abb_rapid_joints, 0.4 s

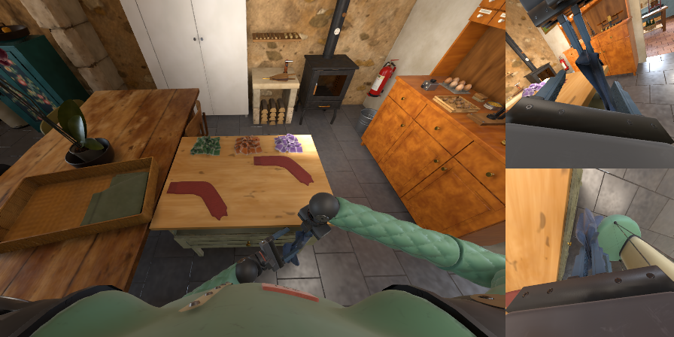R joints 16 57 -54 142 44 -96 129, 383 -218 919, 0 1 -100, -86 -51 -1, 8. L joints -12 26 -55 119 157 0 169, 358 -157 881, 51 -86 1, -67 -41 -62, 84. Torso joints 854. Base. Head 0 50. Camera 133 -3 1609, 64 0 -77, 0 -100 0
T_ROB_R: MoveAbsJ [16.2,56.6,-54.4,141.6,44.0,-95.9,129.0], vmax, fine, tool0;
T_ROB_R: g_MoveTo 8.3;
T_ROB_L: MoveAbsJ [-11.5,26.0,-55.4,118.7,156.6,-0.1,169.5], vmax, fine, tool0;
T_ROB_L: g_MoveTo 84.5;
Set_torso [854.0];
Set_base [0.0,0.0,0.0];
Set_head [-0.1,49.9];

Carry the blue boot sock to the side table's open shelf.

T_ROB_R: MoveAbsJ [16.1,52.3,-56.5,142.6,41.1,-99.6,131.5], vmax, fine, tool0;
T_ROB_R: g_MoveTo 8.4;
Set_base [-0.1,0.0,0.0];
